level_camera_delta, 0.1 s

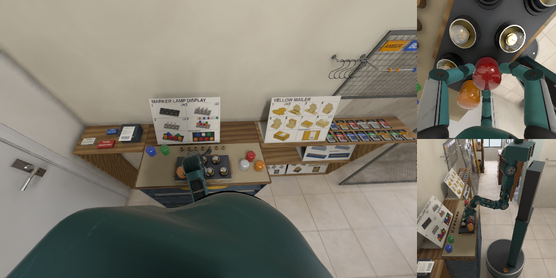R -70 726 293, 0 100 0, 10 0 -99, 54, tips 0 -34 151, 31 18 151, -31 18 152. Base. Head 25 55. Camera 801, 0 82 57, 100 0 0

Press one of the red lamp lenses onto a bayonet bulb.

R500499499500500500505t500498500i502501500m497502500 B500500500 E500500
